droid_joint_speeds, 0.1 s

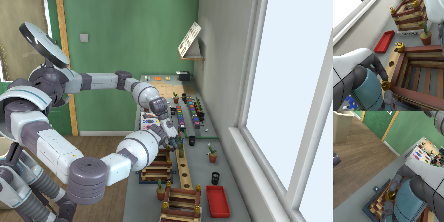R joints 109 50 -94 114 110 -57 -52, 570 -69 117, 1 0 -100, -28 96 0, 14, tips 24 34 133, 26 83 135, 8 54 92. L joints 101 47 -83 111 68 -54 18, 699 63 117, -1 0 -100, -67 75 1, 14, tips 24 -34 134, 26 -82 135, 9 -55 92. Torso joints 441. Base. Camera 602 -1278 976, 5 91 -42, 100 -4 3

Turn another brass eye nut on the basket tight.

[-0.09, -0.42, 0.16, -0.44, 0.37, -1.10, -1.55, 0.89, 0.000, 0.000, 0.000, 0.000, 0.000, 0.000, 0.000, 0.000, 0.000, -0.15, -0.15, 0.11, 0.29, -1.08, -0.90, 1.97, 0.89, 0.000, 0.000, 0.000, 0.000, 0.000, 0.000, 0.000, 0.000, 0.000, 0.000, 0.000, 0.000, 0.00]
